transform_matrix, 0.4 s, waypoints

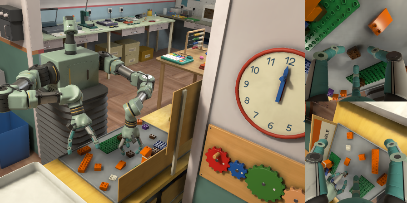R 497 -263 962, 48 -4 -88, -88 7 -48, 142, tips 0 -82 147, 71 41 147, -71 41 147. L 538 -30 847, 0 0 -100, -9 -100 0, 64, tips 0 40 146, 35 -20 147, -35 -20 146. Base. Camera 1359 -930 1723, -55 71 -44, 76 64 8
right matrix: -0.079 -0.876 0.475 0.497 -0.997 0.066 -0.043 -0.263 0.006 -0.477 -0.879 0.962; gripper: 0.142; thumb: 0.000 -0.082 0.147; index: 0.071 0.041 0.147; middle: -0.071 0.041 0.147
left matrix: 0.996 -0.090 -0.003 0.538 -0.090 -0.996 0.002 -0.030 -0.003 -0.002 -1.000 0.847; gripper: 0.064; thumb: 0.000 0.040 0.146; index: 0.035 -0.020 0.147; middle: -0.035 -0.020 0.146
base: 0.000 0.000 0.000

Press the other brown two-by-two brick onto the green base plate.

right matrix: -0.079 -0.877 0.475 0.497 -0.997 0.066 -0.044 -0.263 0.007 -0.477 -0.879 0.962
left matrix: 0.997 -0.082 -0.002 0.537 -0.082 -0.997 0.002 -0.029 -0.003 -0.002 -1.000 0.828; gripper: 0.035; thumb: 0.000 0.024 0.147; index: 0.020 -0.012 0.147; middle: -0.022 -0.012 0.146
